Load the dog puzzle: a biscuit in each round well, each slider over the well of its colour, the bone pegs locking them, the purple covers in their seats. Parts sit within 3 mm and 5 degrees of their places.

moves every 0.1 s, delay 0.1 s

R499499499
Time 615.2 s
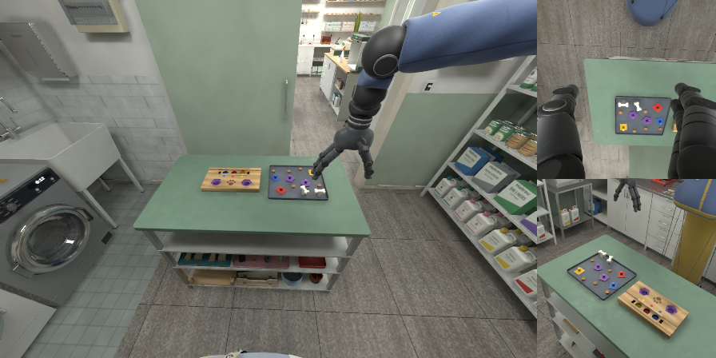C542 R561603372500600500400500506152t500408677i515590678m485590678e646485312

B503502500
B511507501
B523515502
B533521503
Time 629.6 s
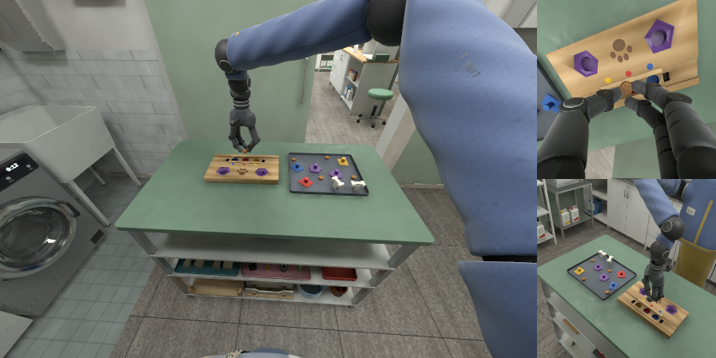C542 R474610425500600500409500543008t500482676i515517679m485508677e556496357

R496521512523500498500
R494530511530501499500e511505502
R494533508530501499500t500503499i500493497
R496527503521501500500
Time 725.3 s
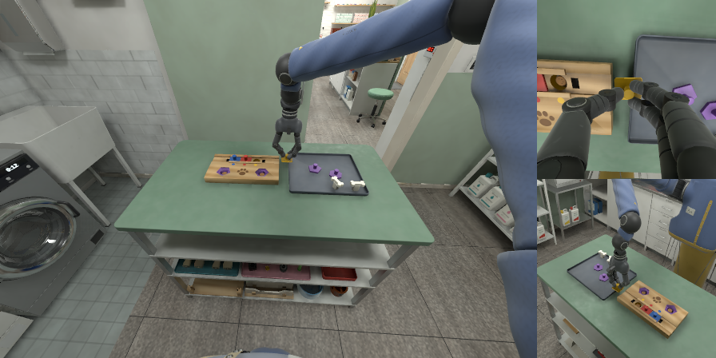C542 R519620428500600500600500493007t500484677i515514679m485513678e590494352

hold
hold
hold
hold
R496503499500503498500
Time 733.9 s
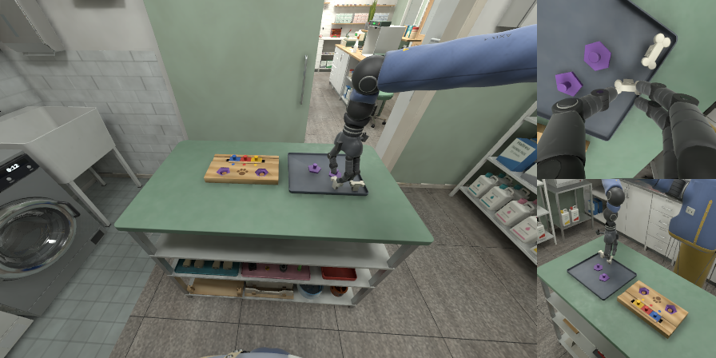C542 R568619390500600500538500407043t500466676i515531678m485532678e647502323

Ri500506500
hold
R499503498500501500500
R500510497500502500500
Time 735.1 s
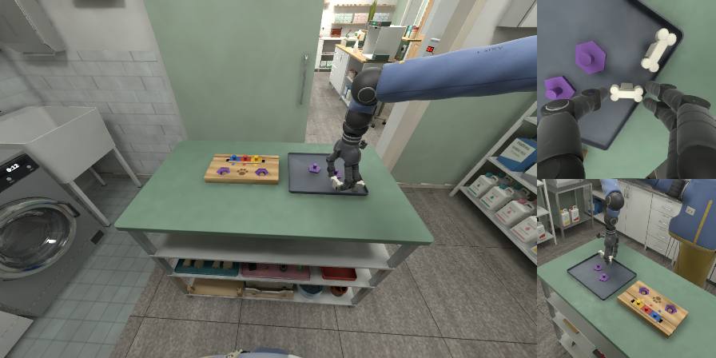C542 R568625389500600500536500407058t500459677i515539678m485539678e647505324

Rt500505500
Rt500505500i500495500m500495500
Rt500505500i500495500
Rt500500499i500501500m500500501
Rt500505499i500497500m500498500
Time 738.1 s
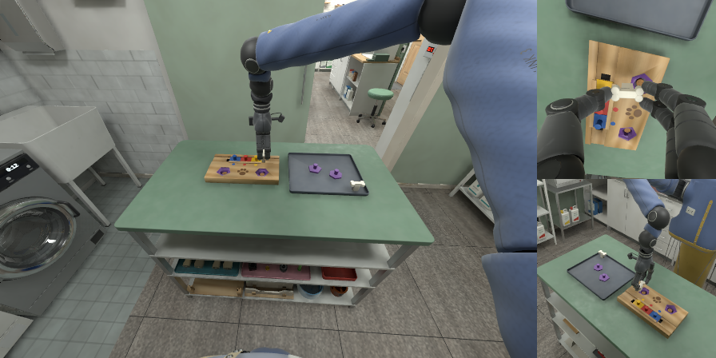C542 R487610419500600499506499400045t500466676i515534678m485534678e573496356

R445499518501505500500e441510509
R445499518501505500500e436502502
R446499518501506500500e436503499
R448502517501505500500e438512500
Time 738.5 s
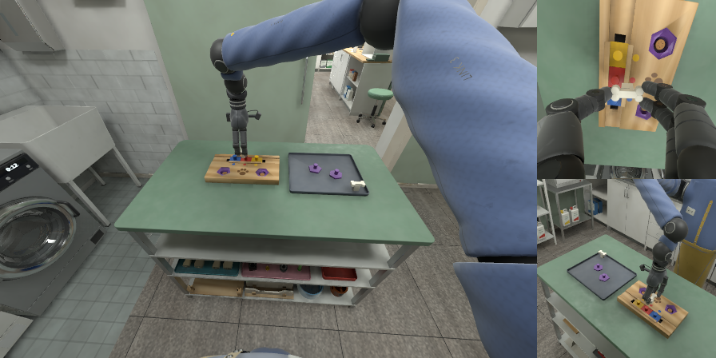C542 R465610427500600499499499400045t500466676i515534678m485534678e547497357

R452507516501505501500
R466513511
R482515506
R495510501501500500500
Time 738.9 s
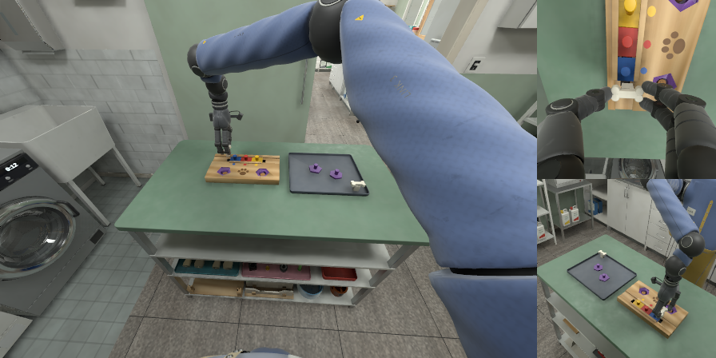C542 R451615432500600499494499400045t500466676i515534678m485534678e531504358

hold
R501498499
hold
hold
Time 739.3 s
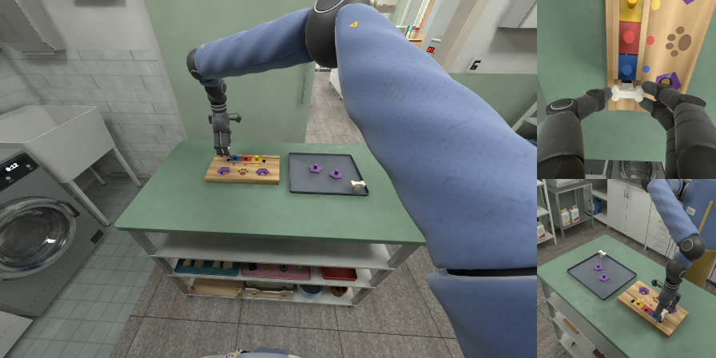C542 R450616432500600500494500400045t500466676i515534678m485534678e530505358

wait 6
R500499499
hold
hold
R501505499500501500500
R501510499
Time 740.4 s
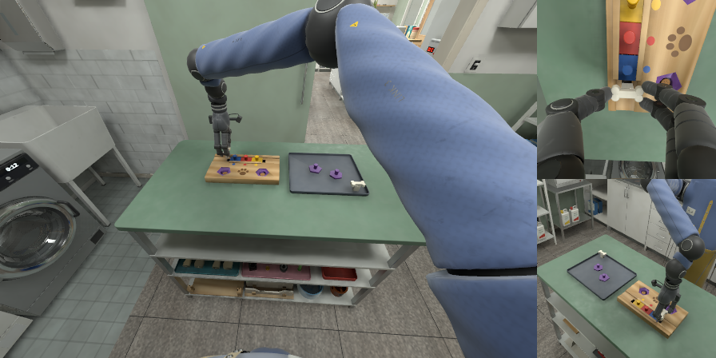C542 R451617432500600500494500400045t500466676i515534678m485534678e531505359

R501512499500501500500
R500509499
R500508499500501500500
R500507499
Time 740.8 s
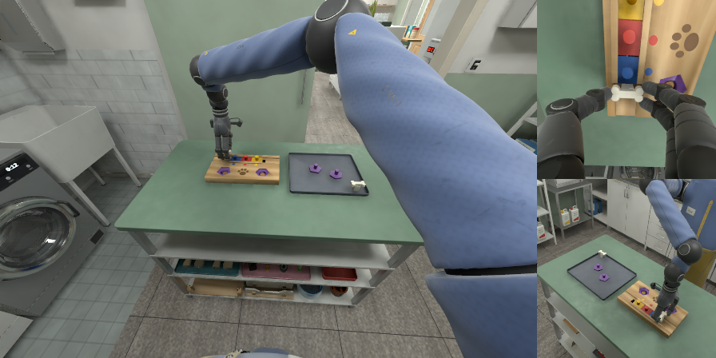C542 R451621432500600500492500400045t500466676i515534678m485534678e531508360

R500505499
hold
hold
hold
R500501499t500506499i500495499m500495499
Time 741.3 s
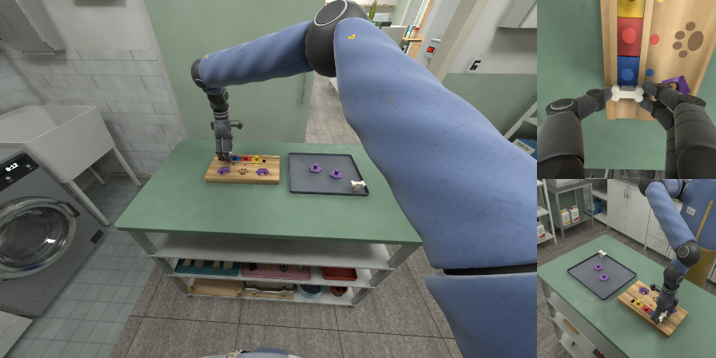C542 R451623432500600500492500400045t500466676i515534678m485534678e531509360

R500503499t500501500i500499500m500499500
Rt500499500i500502500m500501500
Rt500498500i500503500m500503500
R500494499t500496500i500504500m500504500
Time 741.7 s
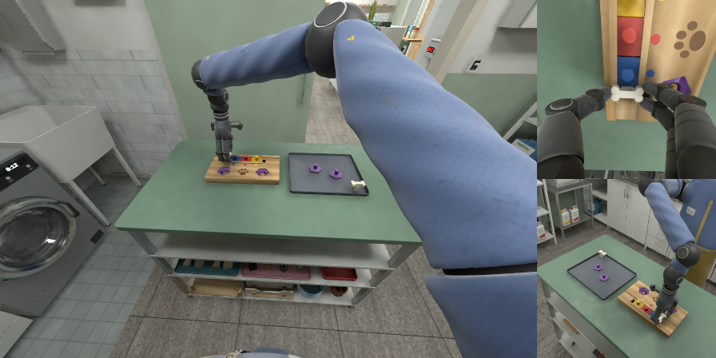C542 R451624432500600500492500400049t500464677i515536678m485535678e531510360

R501487498t500494500i500505500m500506500
R506473496501504500500i500503500m500504500
R515464493500509500500i500502500
R531468489500513500500
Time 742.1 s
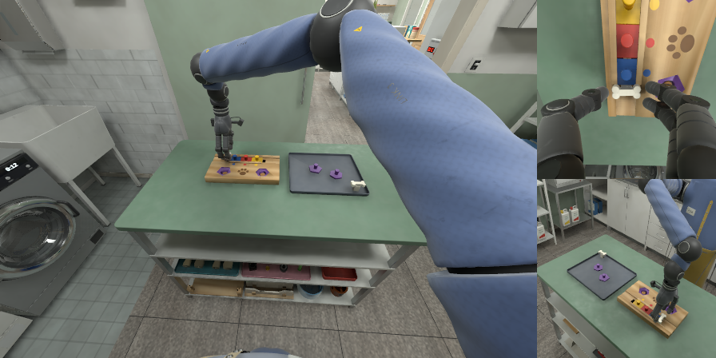C542 R454615431500600500486500401059t500458677i515540678m485540678e536504359

R545481484500515500500e548483499
R553492482499516500500e554481496
R555497481499517500500e554484495
R554499481499517500500e555493496
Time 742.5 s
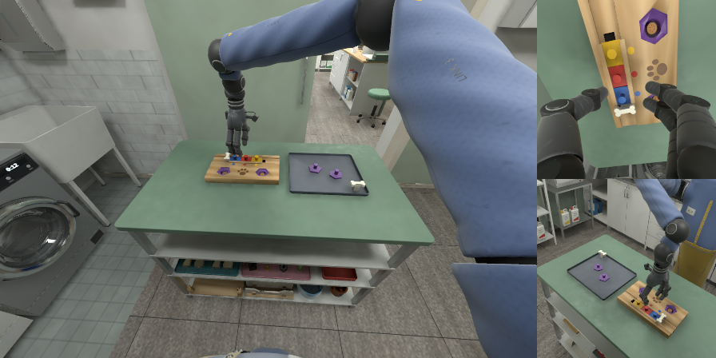C542 R474610425500600501464501407060t500458677i515540678m485540678e558496357

R554499481499517500500e558499495
R553499481499517500500
R554498481499517499500
R553499481499516499500
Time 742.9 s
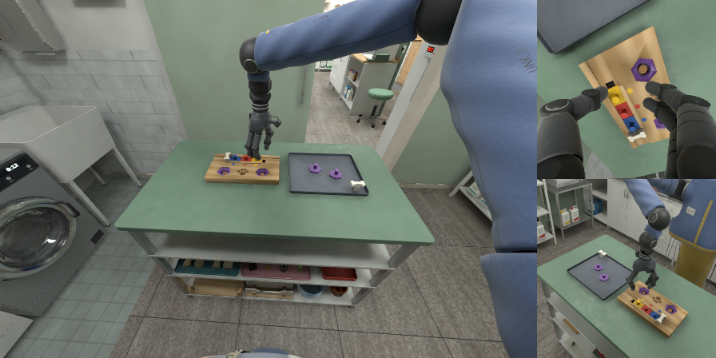C542 R497610417500600501442500418060t500458677i515540678m485540678e583495354

R552499481499516500500e550503488
R553499481499517500500e551502485
R553498481499517500500e546494480
R553499481499517499500e541489477
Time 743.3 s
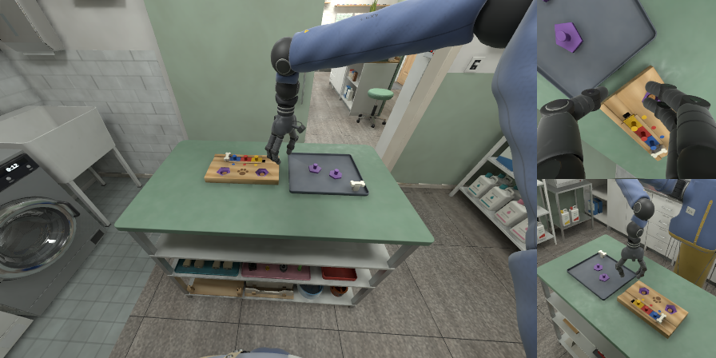C542 R519610409499600501424500434060t500458677i515540678m485540678e605494347

R553498481499516499500e542493476
R553498481499516500500e546501477
R554499481499517500500e547506476
R554499481500517499500e545507475
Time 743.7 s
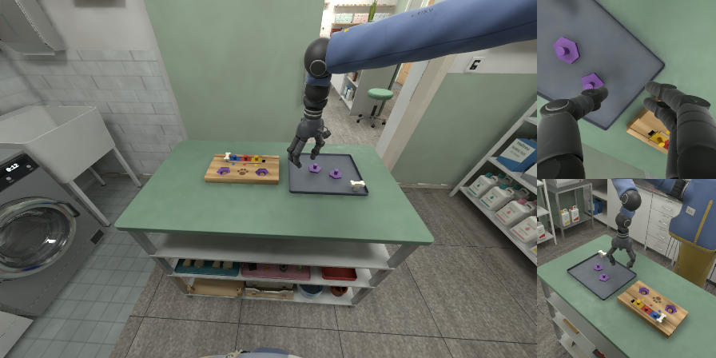C542 R542610402499600500411499455060t500458677i515540678m485540678e624493336

R552499481500516499500e543508474
R552498481499516499500e543508472
R553499481499517500500e542509470
R553499482500517500500e541510468
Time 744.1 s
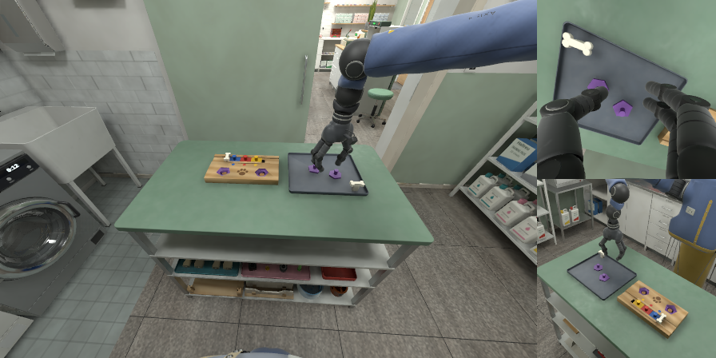C542 R564610394499600500403499477060t500458677i515540678m485540678e642496324

R553500482500517499500e539512468
R550507482499516499500e535515471
R543514484499515499500e530518476
R528519490500510499500e519517487
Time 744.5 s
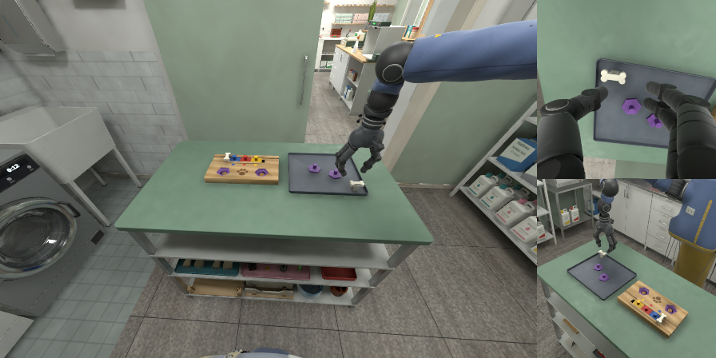C542 R584613387499600500400499500060t500458677i515540678m485540678e657501311

R512519495500504499500e509513497
R502511498
hold
hold
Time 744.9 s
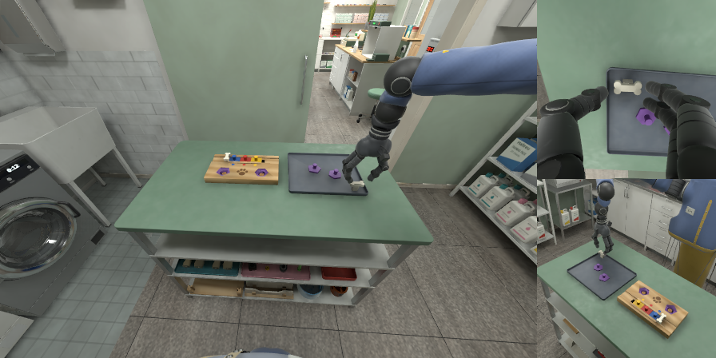C542 R588619386500600500400500504060t500458677i515540678m485540678e659504310

R499498499
hold
hold
hold
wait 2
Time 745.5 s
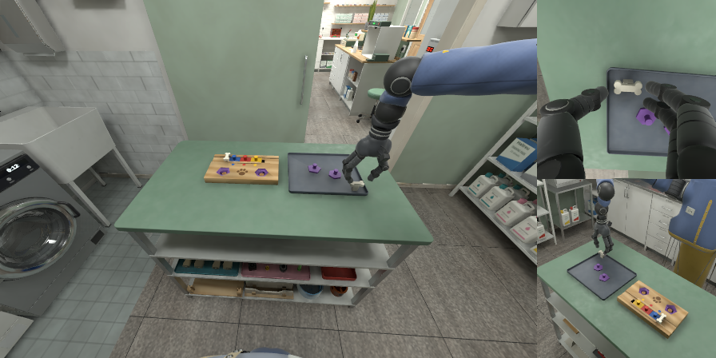C542 R588619386500600500400500504060t500458677i515540678m485540678e659504310

R498498499
hold
hold
hold
R497506499
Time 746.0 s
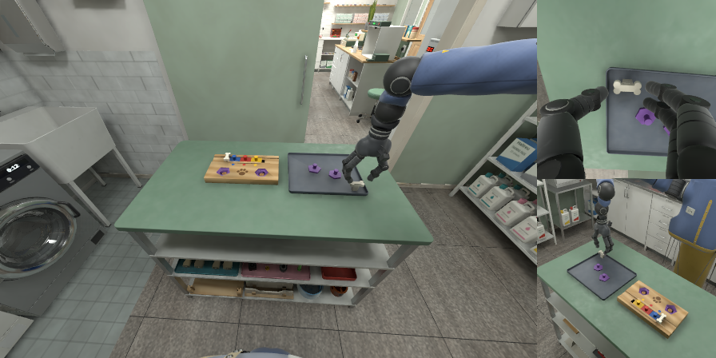C542 R588619386500600500400500504060t500458677i515540678m485540678e659504310

R497514500
R497516500500499500500
R499512499
R499506498
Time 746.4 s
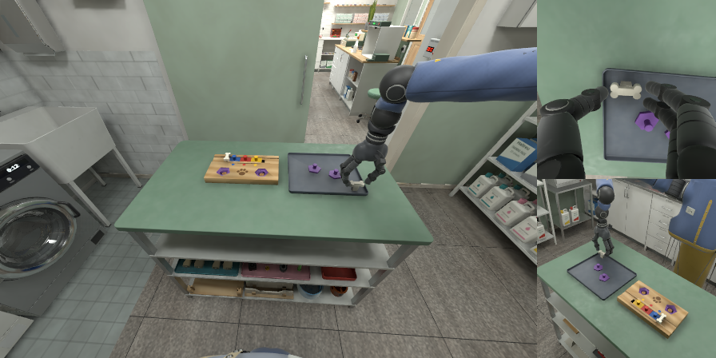C542 R587625386500600500400500503060t500458677i515540678m485540678e659507312

hold
hold
hold
Rt500505500i500495500m500495500
hold
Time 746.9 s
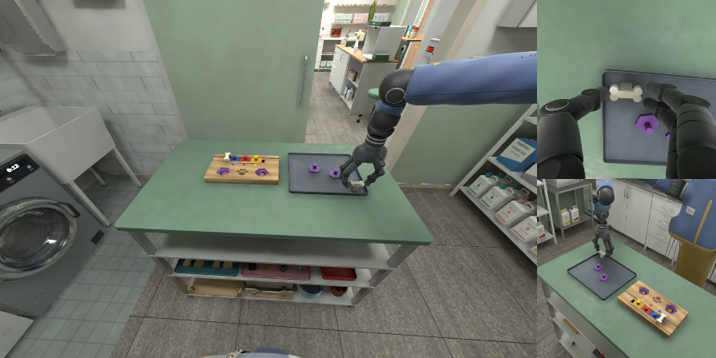C542 R587626386500600500400500503060t500458677i515540678m485540678e659508312

Rt500505500i500495500
Rt500505500i500495500m500495500
Rt500505500i500495500m500495500
Rt500501500i500499500
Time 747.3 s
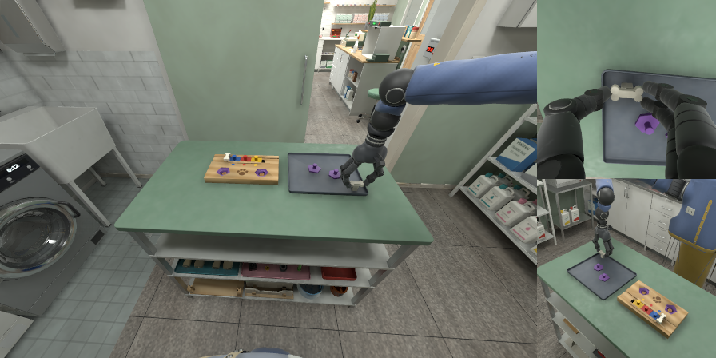C542 R587626386500600500400500503049t500464677i515535678m485535678e659508312

Rt500503499i500498499m500499500
Rt500508498i500494499m500496499
Rt500513497i500491498m500493498
Rt500513497i500490498m500492498
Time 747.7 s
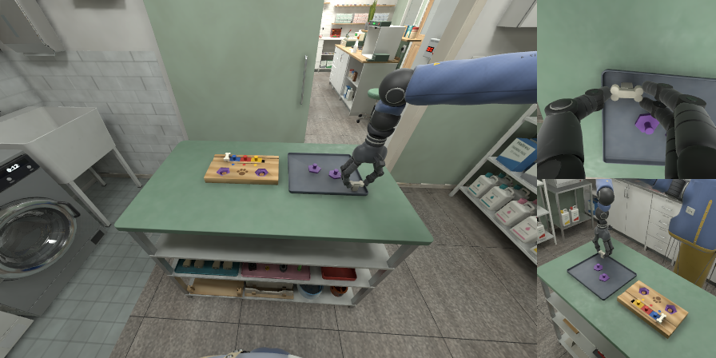C542 R587626386500600500400500503047t500465677i515534678m485534678e659508312

Rt500513497i500489498m500491498
hold
hold
R499488500
R497477500500499500500e498489496
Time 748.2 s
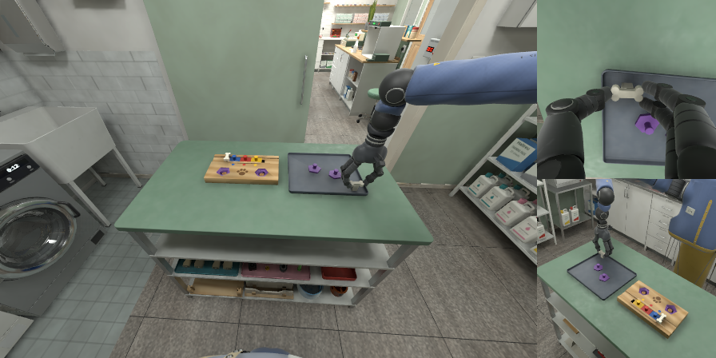C542 R587624386500600500400500503045t500466677i515534678m485533678e659507312

R488465504500492500500
R477461509500483500500
R462470516500478499500
R452485521500477499500e462483531
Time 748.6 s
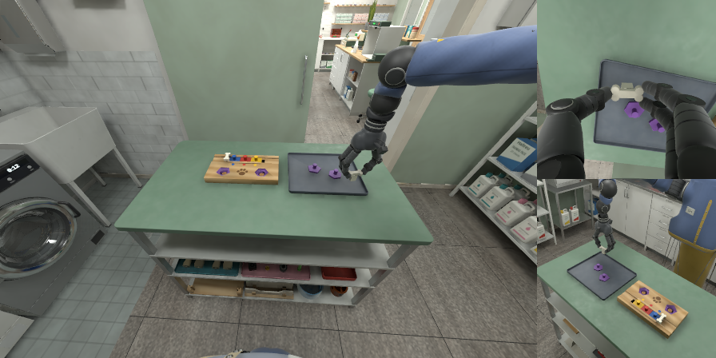C542 R579611390500600500401500483045t500466677i515534678m485533678e652499315

R446495523500476500500e457488536
R446497523500476500500e458492534
R446498523500476500500e457495533
R446499522501477500500e455496532
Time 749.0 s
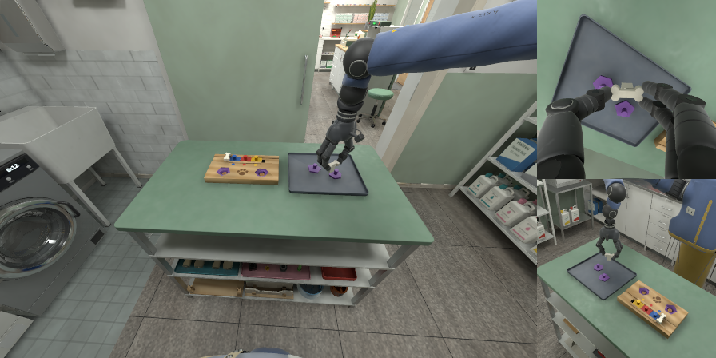C542 R557610400500600499413500451045t500466677i515534678m485533678e633493330

R446499522501477501500e455496529
R446498522501476501500e453497528
R446498523501476500500e451498526
R446499523501477500500e449499525
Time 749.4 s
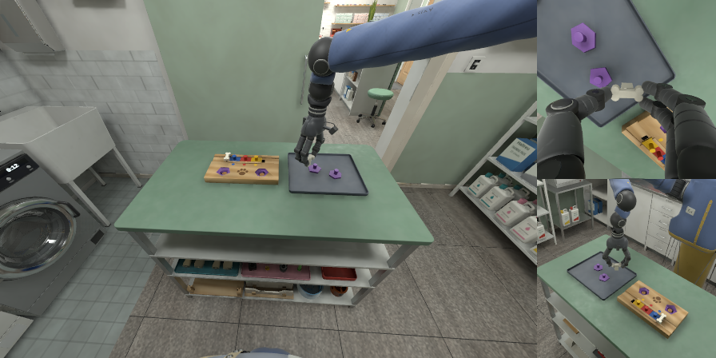C542 R535610410500600500435500424045t500466677i515534678m485533678e613491341

R446499523501477500500e448500523
R446498523501476501500e448500521
R446498523501476501500e446500518
R447499522501477500500
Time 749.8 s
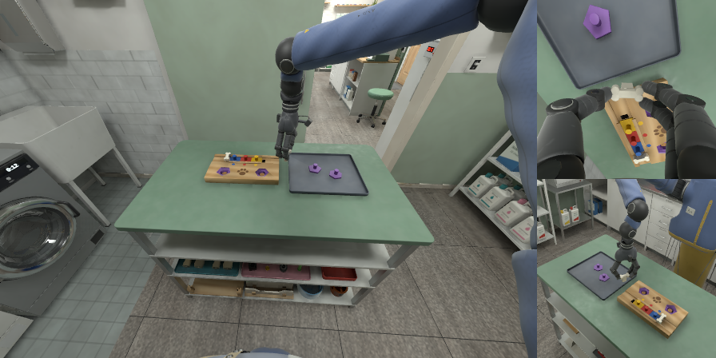C542 R513610420500600499464499407045t500466677i515534678m485533678e590490349

R449503522501478500500
R452507520501479500500
R467512514501486501500
R482515507501493501500
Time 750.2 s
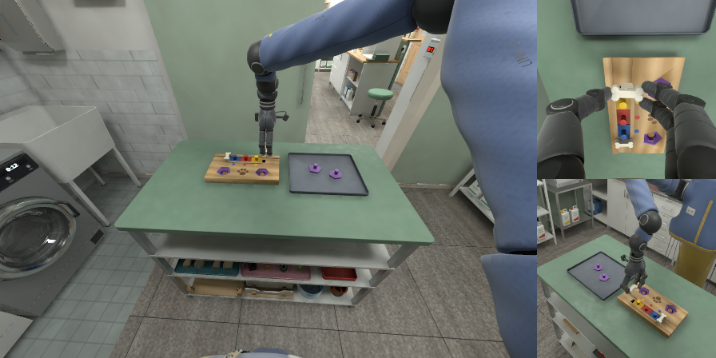C542 R495613428500600499492499400045t500466677i515534678m485533678e570492355

R495509502
hold
R499499498
hold
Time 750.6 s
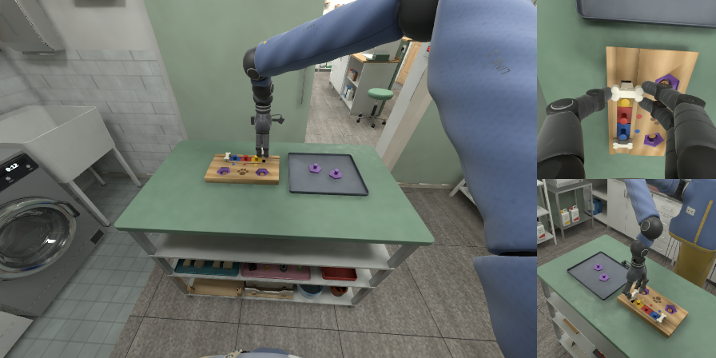C542 R493616429500600500494500400045t500466677i515534678m485533678e569494356

hold
hold
hold
hold
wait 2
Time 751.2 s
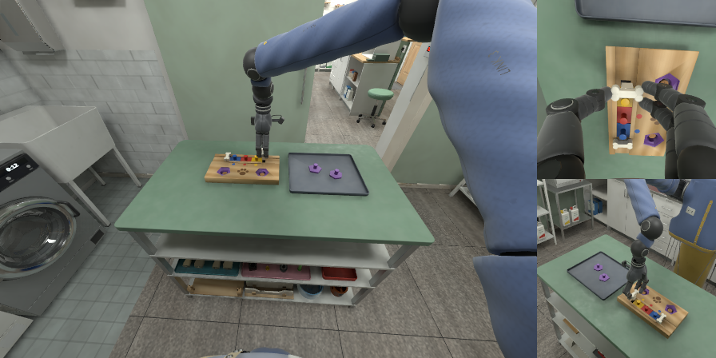C542 R493616429499600500493500400045t500466677i515534678m485533678e569494356

hold
hold
R500499499
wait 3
R499504500
R499509502
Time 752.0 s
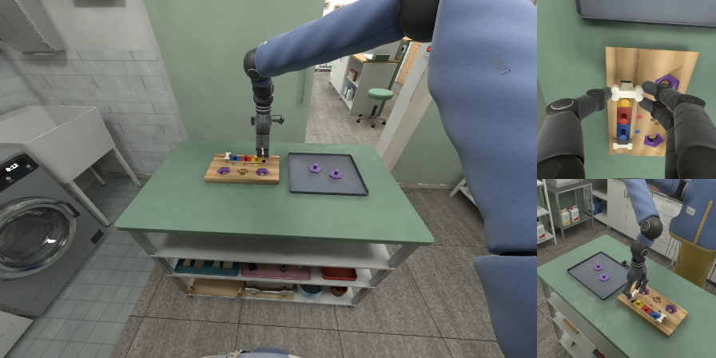C542 R493617429499600500493500400045t500466677i515534678m485533678e570494356

R499511501500501499500
R499509500
R498508499
R499508499
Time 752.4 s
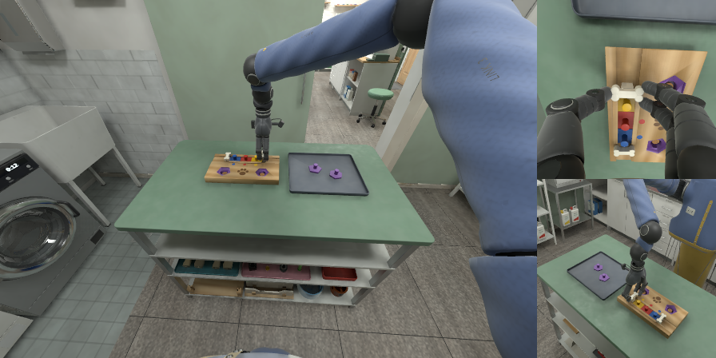C542 R493620430500600500492500400045t500466677i515534678m485533678e569497357

R499508499
hold
hold
hold
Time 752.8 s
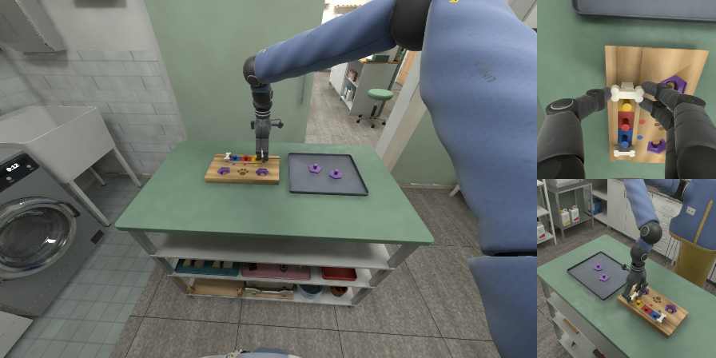C542 R493621430500600500492500400045t500466676i515534678m485533677e568498358

R501503498
R500499498e500500500
R499497499e499498499
R498494499
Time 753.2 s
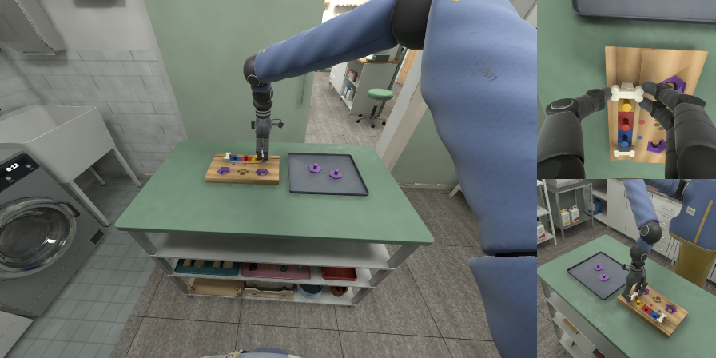C542 R493621430500600500492500400045t500466676i515534678m485533678e568497357

R497494498
hold
hold
hold
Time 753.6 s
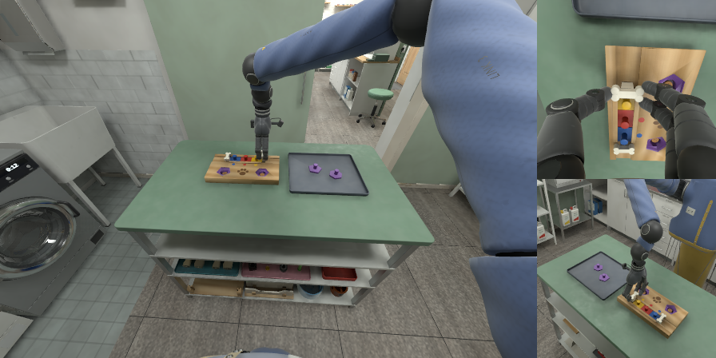C542 R493620430500600500492500400045t500466676i515534678m485533678e568496357

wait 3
R499502499
R499505499
R499508499
R499507500
R499504499
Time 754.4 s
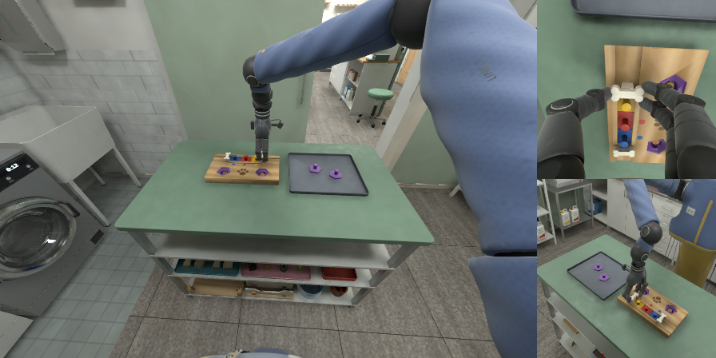C542 R493622430500600500492500400045t500466676i515534678m485533678e568498357

hold
hold
hold
R499501499t500506499i500495499m500496499
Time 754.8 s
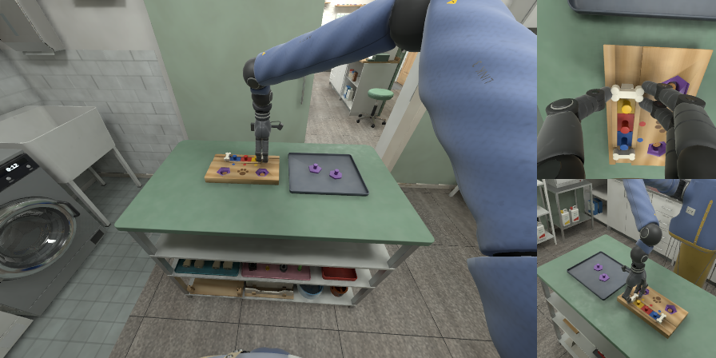C542 R493623430500600500492500400045t500466676i515534678m485533678e568498358

R499504499t500501500i500499500m500499500
Rt500499500i500502500m500502500
Rt500497500i500503500m500503500
R499493499t500496500i500504500m500504500
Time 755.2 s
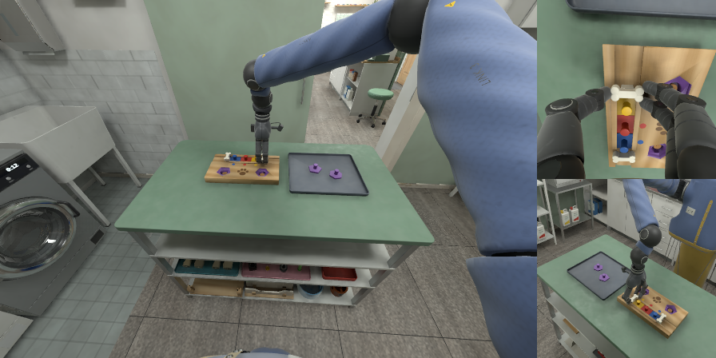C542 R493624430500600500492500400050t500463677i515537679m485535678e568499358

R501486499t500494500i500505500m500506500
R507473497500501500500m500504500
R516464495500502500500i500502499m500503500
R532468491500503500500t500499500e528481487
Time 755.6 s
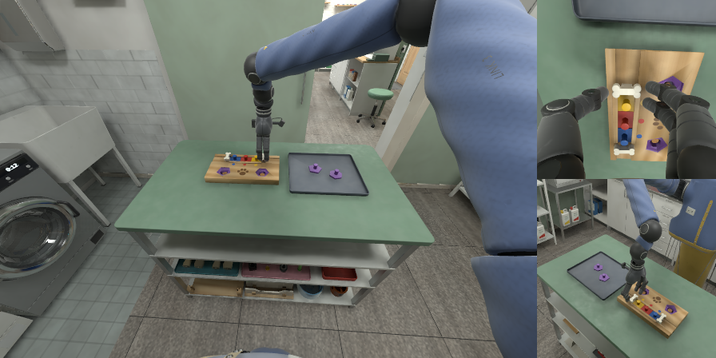C542 R496615429500600500491500400060t500458677i515541678m485540678e572493355

R546481488500503500500e540486486
R554492486500503500500e546492486
R555497486499504500500e547498487
R555499486499504500500e546499486
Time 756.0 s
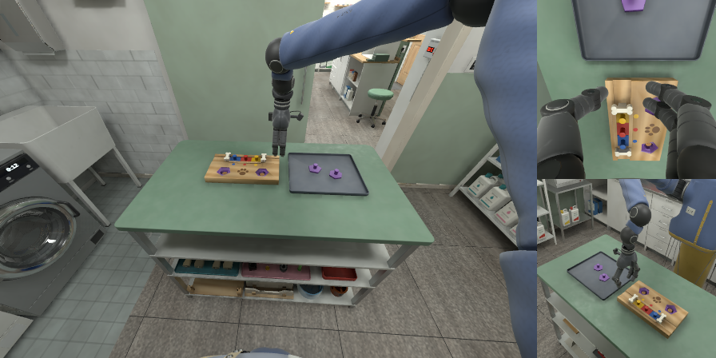C542 R517610424500600501486501401060t500458677i515541678m485540678e590488348

R555499485499504500500e545499484
R555498485500504499500
R554498485500503499500
R554498485499503499500
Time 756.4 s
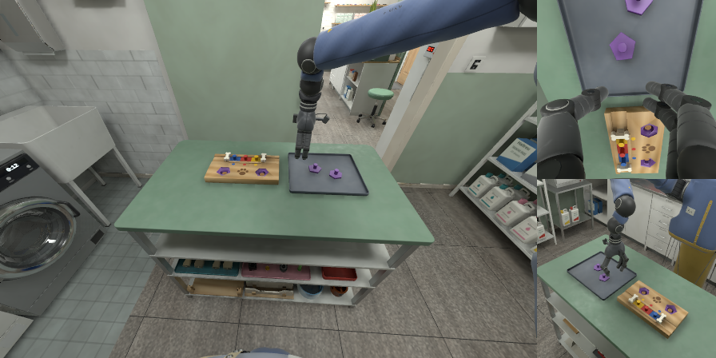C542 R540610418500600501481501402060t500458677i515541678m485540678e610487340

R555499486499504500500e540501479
R555499486500504500500e544509479
R553502486500503499500e546519481
R548514487500503499500
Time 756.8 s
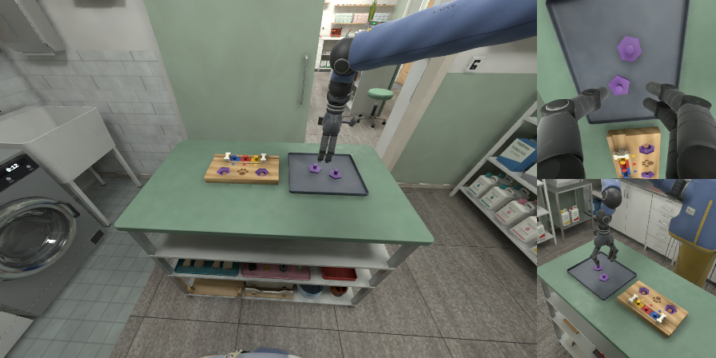C542 R563610413499600501476500403060t500458677i515541678m485540678e629490331

R539524490499503499500
R523526493
R508521497500501499500
R500512499
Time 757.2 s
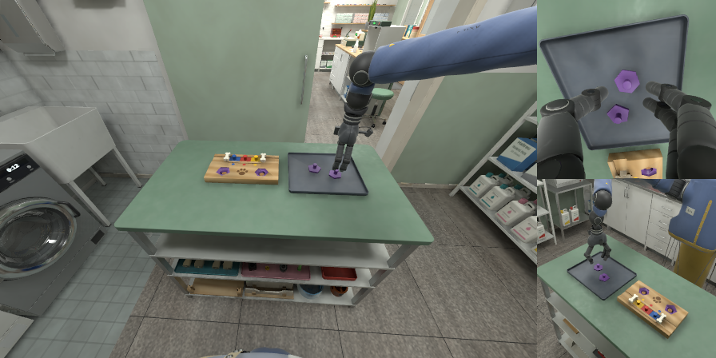C542 R574621410500600500473500404060t500458677i515541678m485540678e637497329

R499503499
hold
hold
hold
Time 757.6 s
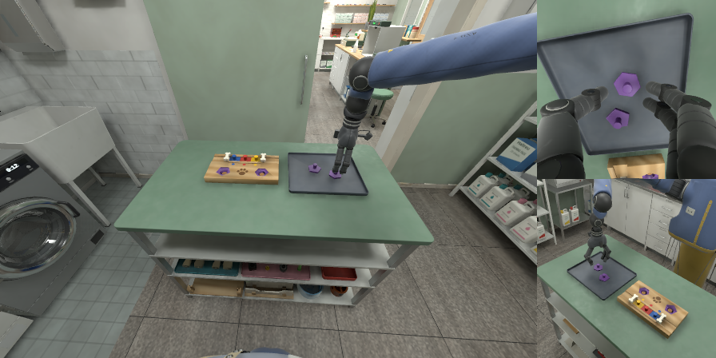C542 R574622410500600500473500404060t500458677i515541678m485540678e637498329

hold
hold
hold
R498498499
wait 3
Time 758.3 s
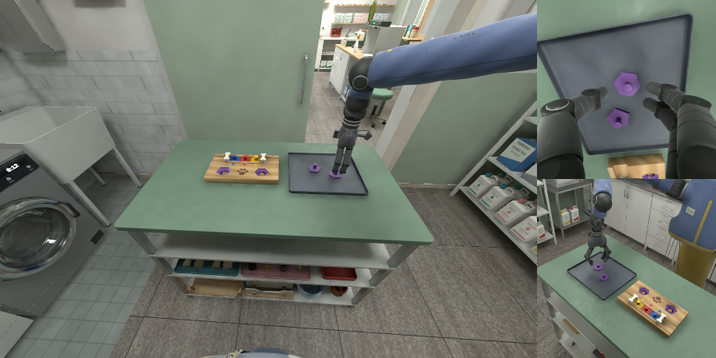C542 R574622410500600500473500404060t500458677i515541678m485540678e637497329

R499506499t500509500i500492501m500492501
R498514500t500512500i500489501m500488501
R499516500t500513500i500488500m500488500
R499512500i500488500m500489500e504515505
R499505499t500504499i500496499m500497499
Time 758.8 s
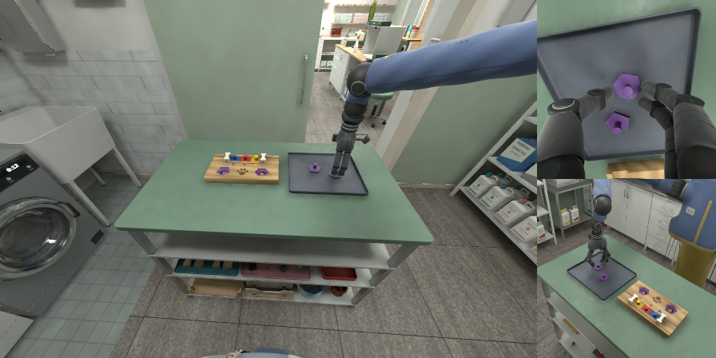C542 R574627410500600500473500404037t500470677i515530678m485529678e637502331

Rt500504500i500497500m500497500
Rt500503499i500498499m500498499
Rt500507498i500494499m500494499
Rt500501500i500499500m500499500
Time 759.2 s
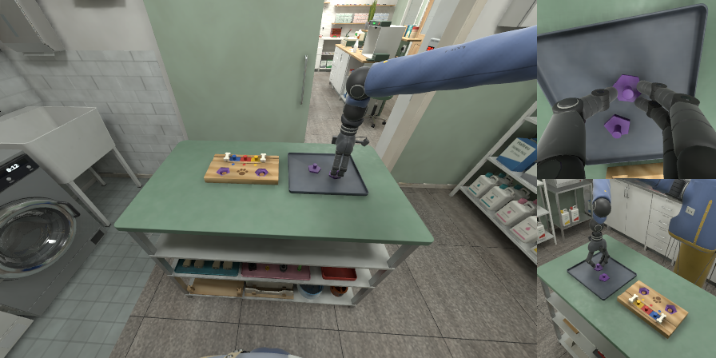C542 R574628410500600500473500404027t500475676i515525678m485525678e638503331

R499499499t500504499i500497499m500497499
Rt500499500i500500501m500500501
Rt500498501i500500501
Rt500502502i500497501m500497501
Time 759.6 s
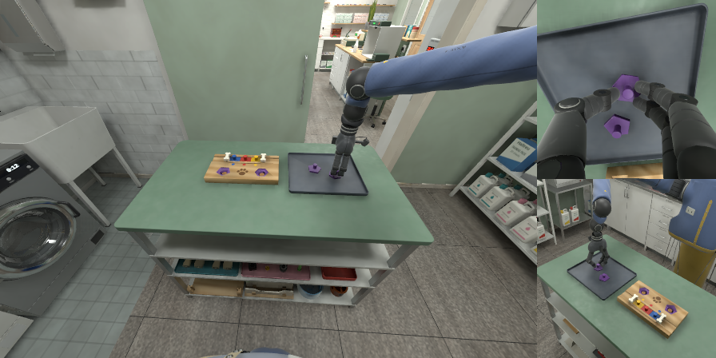C542 R574629410500600500473500404023t500477676i515523678m485522678e638503331

Rt500503501i500495500m500495500
Rt500505500i500495500m500494500
Rt500506500i500495500m500494500
Ri500495500m500495500
